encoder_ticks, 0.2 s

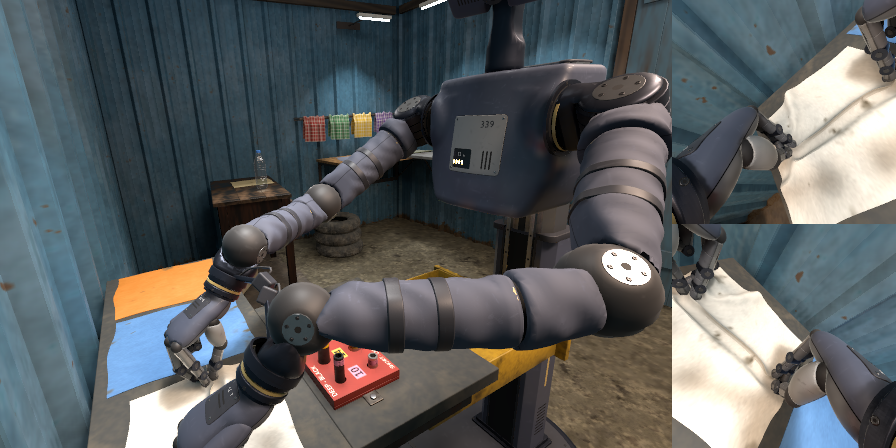R joints 56 8 -57 60 26 -61 37, 698 -32 816, 3 1 -100, 99 15 3, 0, tips 16 29 124, 23 43 123, 6 42 123, -10 41 57, -22 41 52. L joints 57 24 -59 64 43 -55 28, 705 152 815, -1 -5 -100, -99 16 0, 0, tips 14 -45 124, 25 -52 126, 6 -55 124, -10 -43 56, -22 -42 51. Torso joints 681. Base. Camera 730 497 1207, -47 -84 -29, -86 50 -5
2680,2141,1400,2734,2339,1357,2471,0,16,29,124,23,43,123,6,42,123,-10,41,57,-22,41,52,2696,2320,1374,2775,2537,1426,2366,0,14,-45,124,25,-52,126,6,-55,124,-10,-43,56,-22,-42,51,681,0,0,2048

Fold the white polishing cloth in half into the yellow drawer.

2682,2143,1401,2738,2341,1351,2470,0,17,50,118,20,37,120,5,37,120,-11,42,57,-21,41,51,2699,2321,1375,2777,2538,1420,2365,0,18,-69,112,19,-35,119,6,-46,119,-10,-43,56,-21,-41,51,680,0,0,2048
